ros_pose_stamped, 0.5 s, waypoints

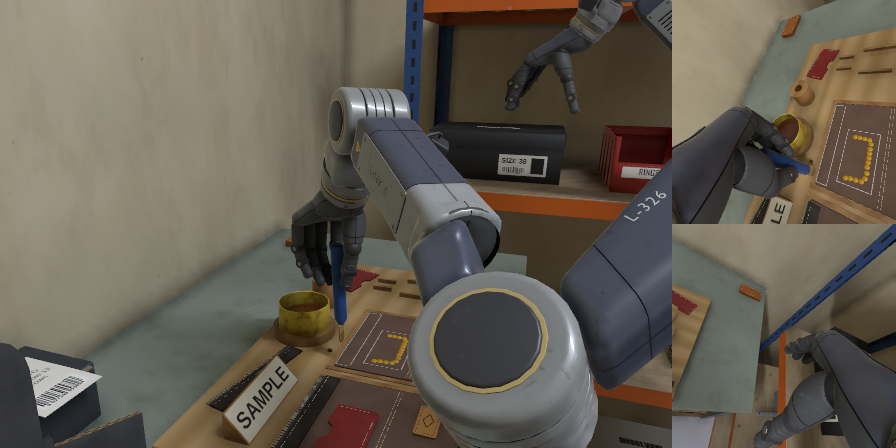R 493 -327 1152, 0 0 -100, 100 0 0, 96, tips 15 -12 123, 21 106 124, 4 106 125, -13 107 122, -28 104 102. L 543 188 962, -4 -1 -100, -91 41 4, 9, tips 15 -35 124, 21 -59 125, 4 -59 125, -12 -53 122, -28 -55 109. Base. Camera 130 679 1229, 62 -73 -29, -76 -65 0
right_pose: {position: {x: 0.4932, y: -0.3268, z: 1.1516}, orientation: {x: -0.707, y: -0.707, z: 0.000, w: 0.001}}
right_gripper: {position: 0.0960}
right_thumb: {thumb_x: 0.0149, thumb_y: -0.0120, thumb_z: 0.1231}
right_index: {index_x: 0.0211, index_y: 0.1056, index_z: 0.1242}
right_middle: {middle_x: 0.0039, middle_y: 0.1063, middle_z: 0.1253}
right_ring: {ring_x: -0.0126, ring_y: 0.1067, ring_z: 0.1216}
right_little: {little_x: -0.0281, little_y: 0.1043, little_z: 0.1022}
left_pose: {position: {x: 0.5429, y: 0.1876, z: 0.9622}, orientation: {x: 0.542, y: -0.840, z: -0.006, w: 0.022}}
left_gripper: {position: 0.0093}
left_thumb: {thumb_x: 0.0153, thumb_y: -0.0347, thumb_z: 0.1242}
left_index: {index_x: 0.0206, index_y: -0.0586, index_z: 0.1250}
left_middle: {middle_x: 0.0036, middle_y: -0.0595, middle_z: 0.1254}
left_ring: {ring_x: -0.0124, ring_y: -0.0531, ring_z: 0.1218}
left_little: {little_x: -0.0279, little_y: -0.0550, little_z: 0.1095}
base: {forward: 0.0000, left: 0.0000, turn_left: 0.000}

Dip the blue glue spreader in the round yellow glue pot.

right_pose: {position: {x: 0.4939, y: -0.3273, z: 1.1508}, orientation: {x: -0.707, y: -0.707, z: 0.000, w: 0.001}}
left_pose: {position: {x: 0.5496, y: 0.1516, z: 0.9384}, orientation: {x: 0.541, y: -0.841, z: -0.009, w: 0.024}}
left_gripper: {position: 0.0000}
left_thumb: {thumb_x: 0.0153, thumb_y: -0.0414, thumb_z: 0.1223}
left_index: {index_x: 0.0211, index_y: -0.0558, index_z: 0.1245}
left_middle: {middle_x: 0.0044, middle_y: -0.0554, middle_z: 0.1238}
